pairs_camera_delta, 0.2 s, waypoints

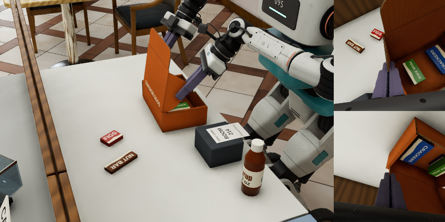R -35 -173 1427, -53 84 12, 60 48 -64, 2. L 41 -49 1239, -63 67 39, 0 -51 86, 2. Base. Camera 770, 0 -84 -55

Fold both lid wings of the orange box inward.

R: position x=+6 y=+6 z=-2 rotation rx=-2.0 ry=+6.0 rz=+6.3 grip=-2 | L: position x=+2 y=-1 z=+8 rotation rx=+0.5 ry=-8.3 rz=-1.9 grip=-2
